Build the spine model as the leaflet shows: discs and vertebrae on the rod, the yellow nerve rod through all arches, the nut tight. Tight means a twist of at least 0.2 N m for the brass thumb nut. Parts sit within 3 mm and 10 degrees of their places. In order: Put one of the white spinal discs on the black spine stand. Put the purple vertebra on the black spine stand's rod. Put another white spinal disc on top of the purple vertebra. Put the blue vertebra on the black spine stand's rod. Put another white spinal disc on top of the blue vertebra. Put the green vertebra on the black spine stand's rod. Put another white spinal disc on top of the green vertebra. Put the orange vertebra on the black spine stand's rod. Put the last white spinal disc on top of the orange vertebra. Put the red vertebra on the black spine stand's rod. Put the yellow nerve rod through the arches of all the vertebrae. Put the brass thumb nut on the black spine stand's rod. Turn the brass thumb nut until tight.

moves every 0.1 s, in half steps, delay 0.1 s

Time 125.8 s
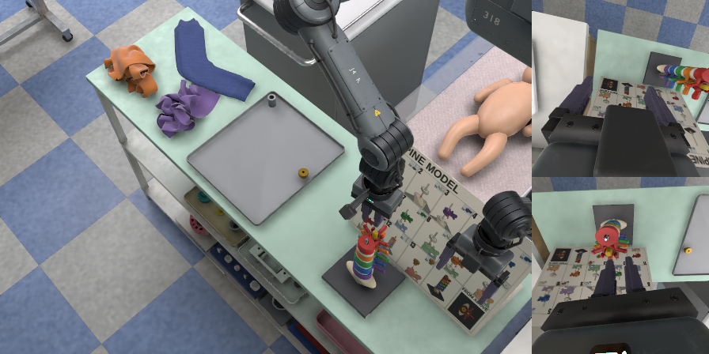C559 R537810411500600500418500558019e504694455 L578806368478596480432500573094e664783422

R460562606500432498500e444568603
R454570601500436500500e458564601
R449574593498444502500e468564604
R445576591500450500500e478564605
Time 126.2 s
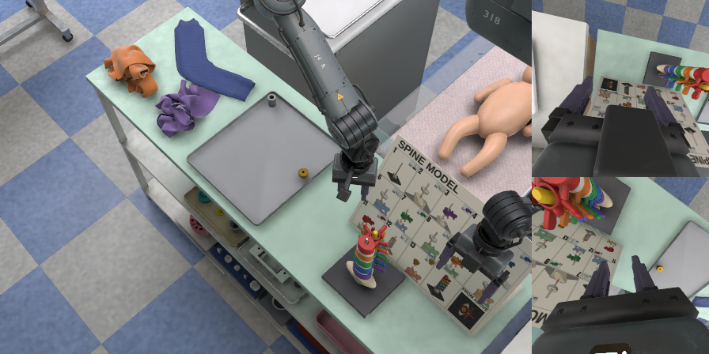C559 R527824433500600499401501512040e492706477 L578806368478596480432500573094e664782423

R443578591500452500500e488560607
R443578587498456500500e496552604
R443578587498460500500e503544592
R441578588500462500500e509540584
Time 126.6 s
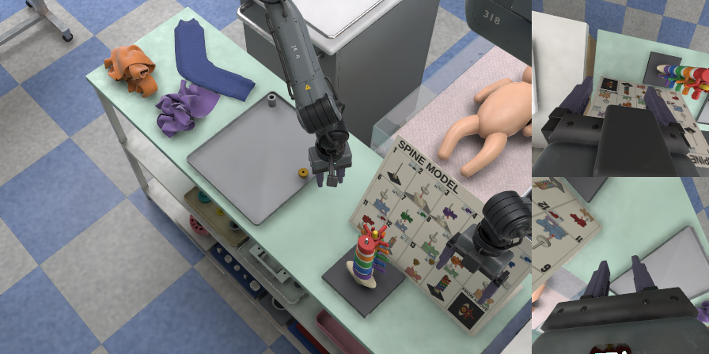C559 R515841453501600499402501478040e489719500 L578806368478596480432500573094e664782423

R443574587500464502500e512536575
R447570585498468502500e514528563
R460552566498476500500e510516543
R472532544500486500500e507510522
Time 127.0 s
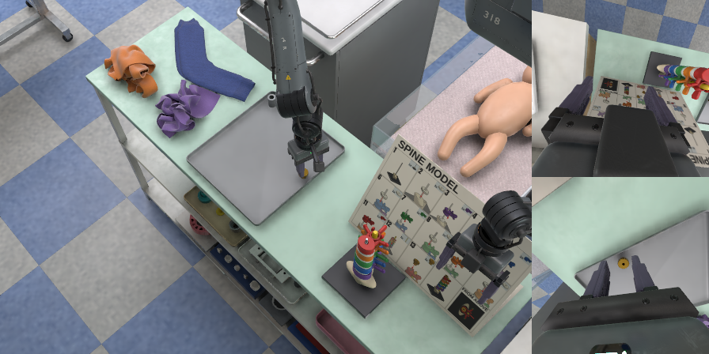C559 R503857472500600499411500454040e492727516 L578806368478596480432500573094e663782423

R485516519500492500500
R494508508
hold
hold
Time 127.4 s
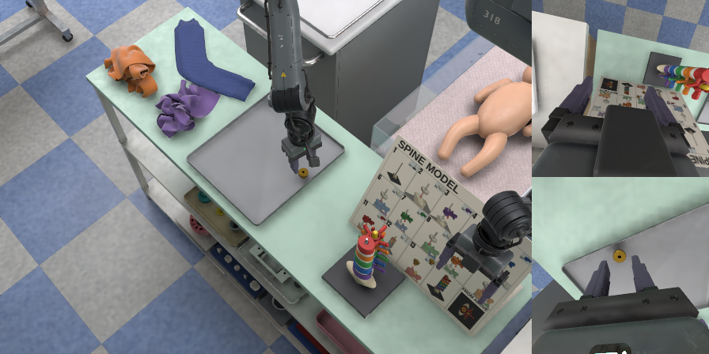C559 R500861477501600499414500450040e493728519 L578806368478596480432500573094e664782422

hold
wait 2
R502510500
R502522500
R502534502502500500500
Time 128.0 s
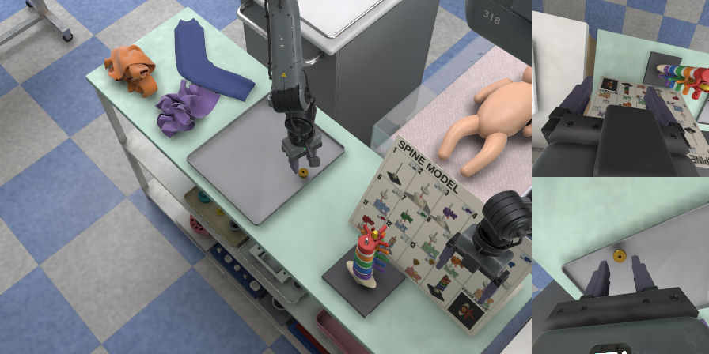C559 R500861476500600499413500450040e493729518 L578806368478596480432500573094e664782422

R500538500
R500534500
R500526500500500502475
R500518500
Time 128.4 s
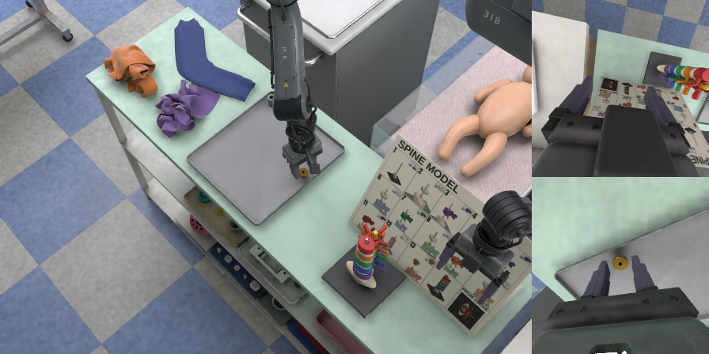C559 R501869477501600500413501450040e495734514 L578806368479596480432500573094e664782422

R500512500
hold
hold
hold
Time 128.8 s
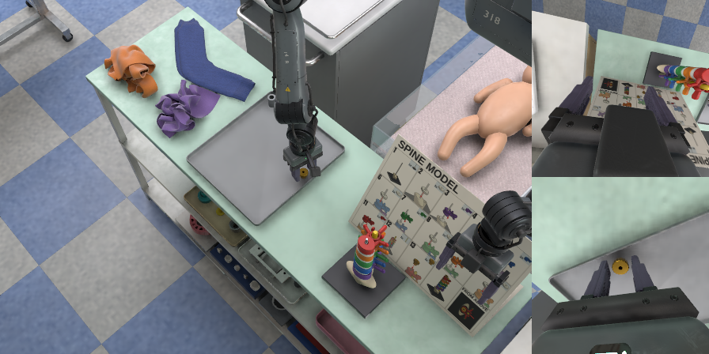C559 R501872477500600500413500450032e496736513 L578806368478596480432500573094e664782422

hold
hold
hold
R500486500
R502468496500498500500
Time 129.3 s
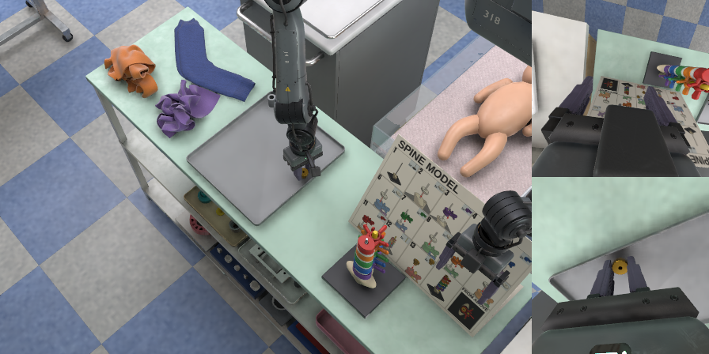C559 R501871477500600500414500450027e495735514 L579806368479596480432500573094e664782422

R503448484500492500500
R510434465500486498500
R519428441500476498500
R524428421500466500500
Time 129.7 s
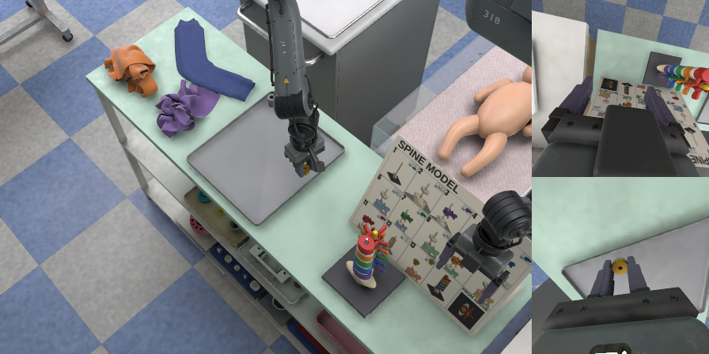C559 R503857469500600500420500440027e492728514 L578806368478596480432500573094e664782422

R527428408500462500500
R529426404500460500500
R531424406502458500500e492462422
R531424406502458500500
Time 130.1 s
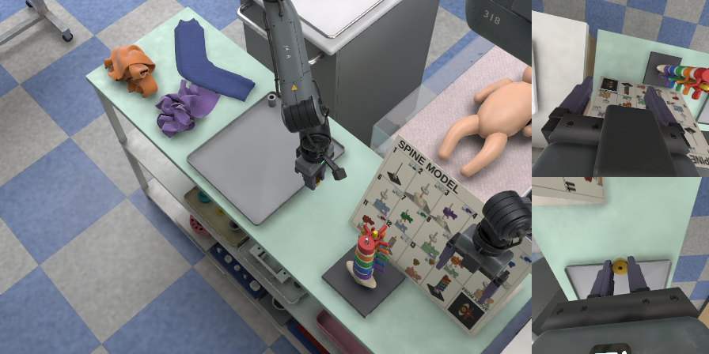C559 R508843451500600499438500421027e490723505 L578806368478596480432500573094e664782422

R529424406500458500500
R531424408500456500500
R531426408500456500500
R533428406500454500500
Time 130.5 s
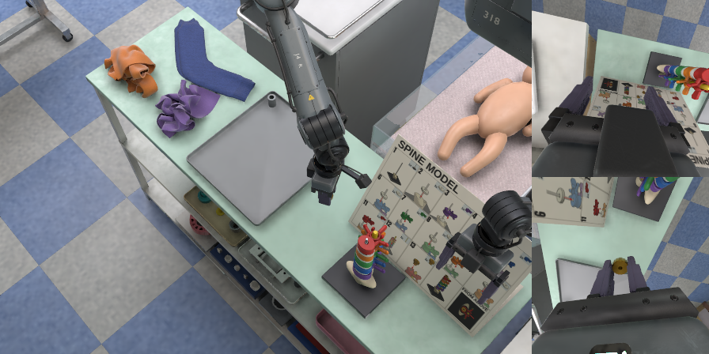C559 R515826431500600500467500405027e490714488 L578806368478596480432500573094e664783422

R537430404500452500500
R541436404502450500500
R545448403500448500500
R545462411500450500500
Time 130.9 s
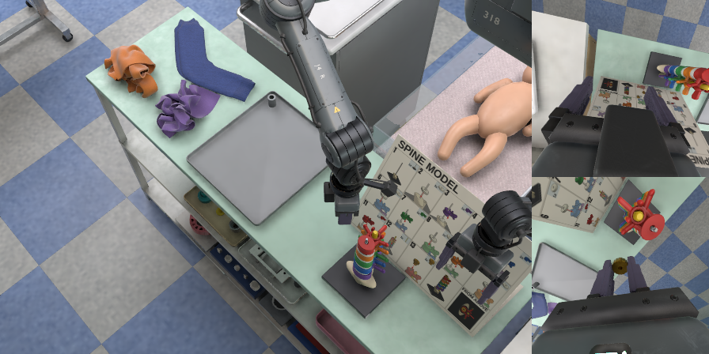C559 R525810407500600500509500400027e498703465 L578806368479596480432500573094e664783422

R536476434500462500500
R524488457500476500500
R511496479500488500500
R504498492
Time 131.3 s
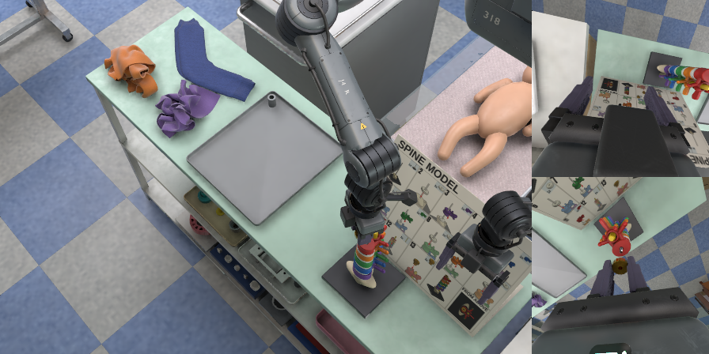C559 R530807397500600500530500405027e504701455 L578806368479596480432500573094e664783422

R500500498498498500500
R500500500
hold
hold
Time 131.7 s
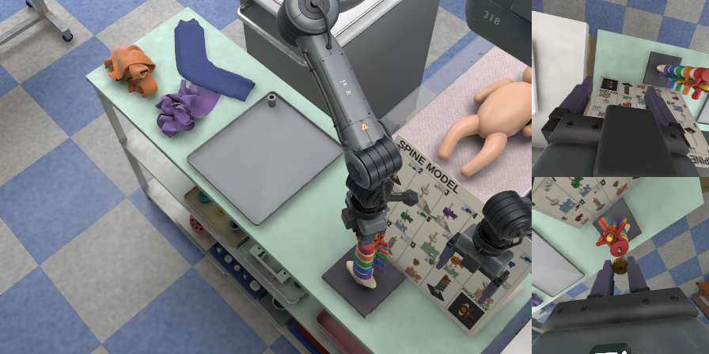C559 R530807396500600500531500405027e504701455 L578806368478596480432500573094e663783422

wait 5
R506502502
R512504505
R516506505
R512510503
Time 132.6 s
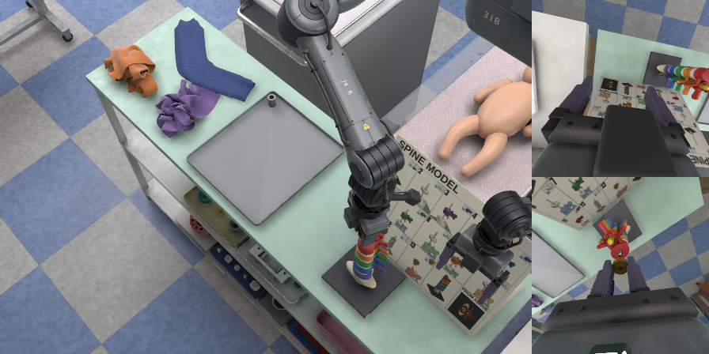C559 R532807397500600499531500405027e504701455 L578806368478596480432500573094e664783422

R506514502502500500500
R502516502
R500516500
R500516500
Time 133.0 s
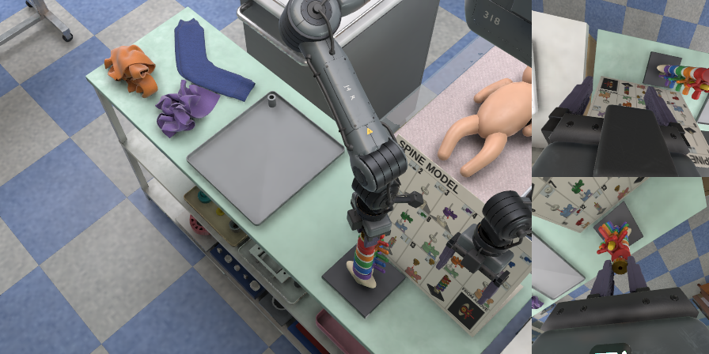C559 R533811397500600500531500405027e505704454 L578806368478596480432500573094e664783422

R500514500
R500510500500508500500
R500504500500550500500
R500504500498594500500
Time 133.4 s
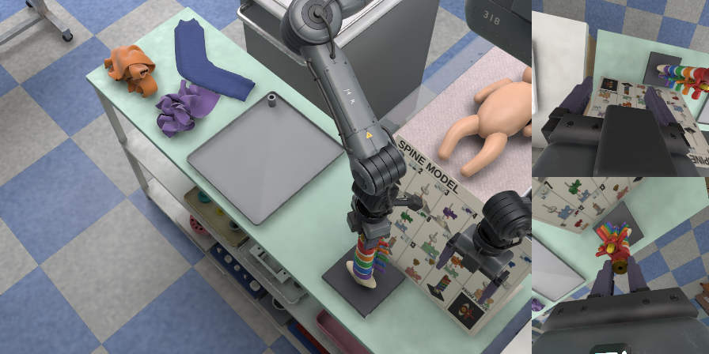C559 R534813397500600500524500403027e506705453 L578806368478596480432500573094e664783422

R500504500500614500500
R500504500500618500500
R500504500498620500500
R498504498500620500500
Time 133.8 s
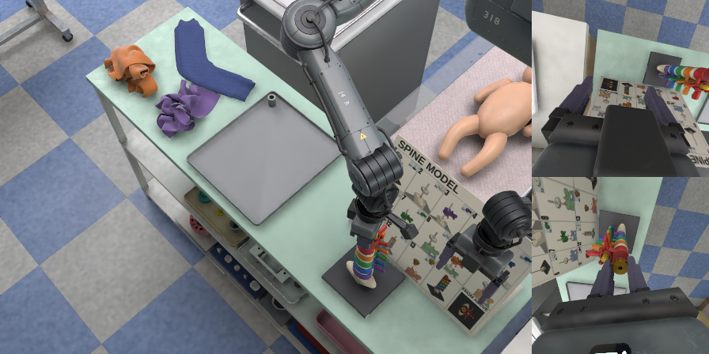C559 R534813397500600500443500418027e504712456 L578806368478596480432500573094e664783422

R498504498500618500500e501528510
R498504498498618500500e500508502
R498504498500620500500e500498500
R498504500500620500500e500502500
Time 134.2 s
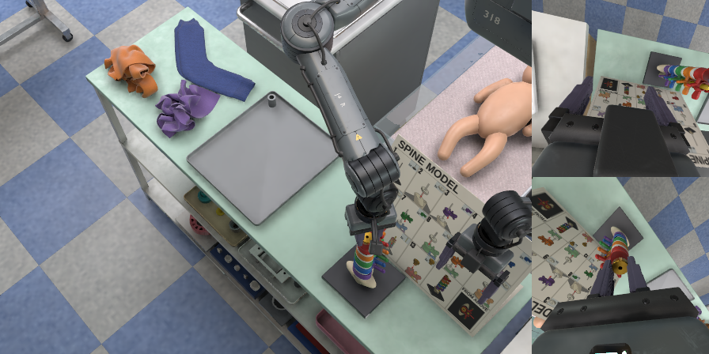C559 R534813397501600500400500504027e504716458 L578806368478596480432500573094e664782422

R498504500500618502500e500506502
R498504500500620502500e500506502
R498504500500620500500e500500500
R498504500500618500500e500502500
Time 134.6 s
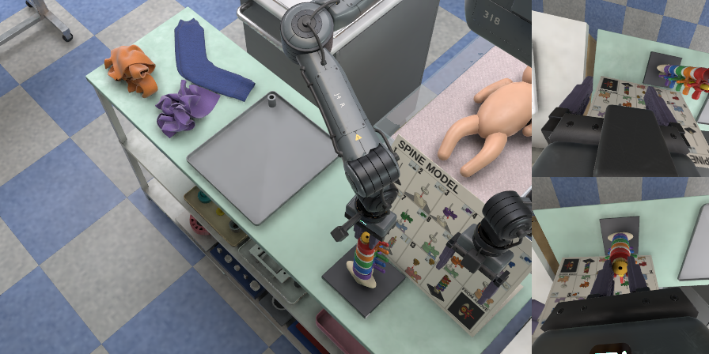C559 R534813397500600500432500573027e504717458 L578806368478596480432500573094e664782422

R498504500500618502500e502500498
R498504500500620502500e502506500
R498504500500620500500e500500500
R498504500500620500500e500502500
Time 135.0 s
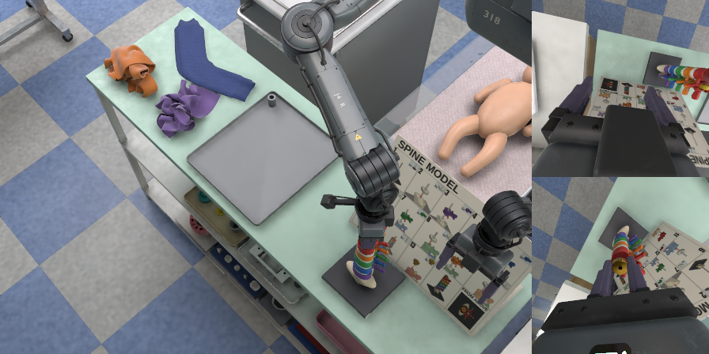C559 R534813397500600500525500597027e504716458 L578806368478596480432500573094e664782422

R498504500500618500500e502502498
R498504500500620500500e502498496
R498504500502620500500e502506500
R498504500500618500500e500502500
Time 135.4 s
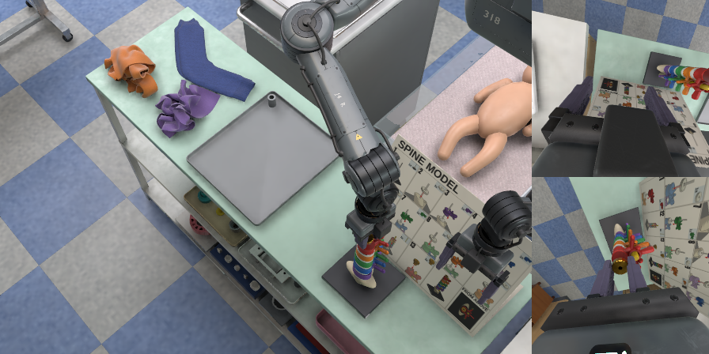C559 R534813397500600500586500551027e504716458 L578806368478596480432500573094e664782422

R498504500500618500500e502504498
R498504500500610500500e502498496
R498504500500570500500
R498504500500526500500
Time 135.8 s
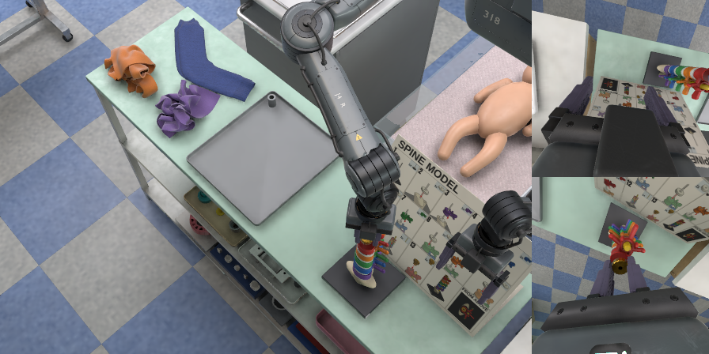C559 R534813397500600500596500472027e504716458 L578806368478596480432500573094e664782422

hold
hold
R498504500500500500515
R498504500500500500508
hold
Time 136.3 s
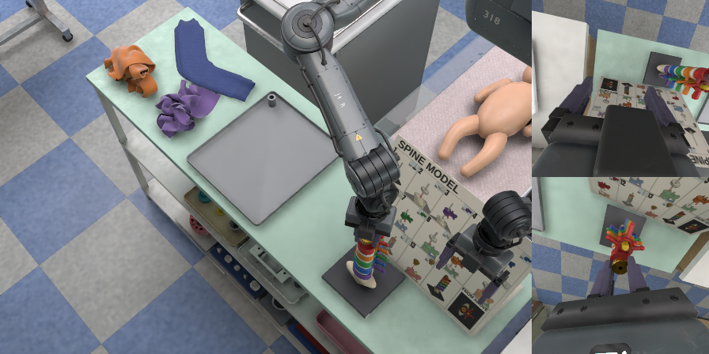C559 R534813397500600500595500467027e504716458 L578806368478596480432500573094e664782422

hold
R500500500500492500500
R500498500500452500500e500482494
R500498500500408500500
